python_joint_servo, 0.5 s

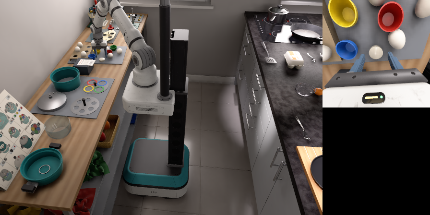R joints 46 50 91 0 40 40, 473 -424 52, -1 0 -100, -100 -8 1, 64. Torso joints 598. Base. Camera -191 1341 1106, 9 -75 -66, -99 -11 -1
arm.servo_j([0.797, 0.868, 1.588, -0.007, 0.692, 0.701])
arm.gripper.move(0.064)
torso.move(0.598)
base.move(0.000, 0.000, 0.000)

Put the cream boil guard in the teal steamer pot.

arm.servo_j([0.796, 0.912, 1.577, -0.007, 0.659, 0.703])
arm.gripper.move(0.054)
